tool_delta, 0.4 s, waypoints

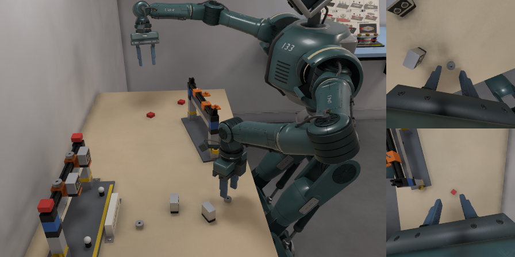R -195 477 1352, 7 97 -25, -96 0 -26, 43. L 100 682 796, 0 100 0, 63 0 78, 43. Base. Camera 734, -1 51 86, 100 1 0

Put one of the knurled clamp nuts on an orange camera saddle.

R500500500 L502501534 B500500500
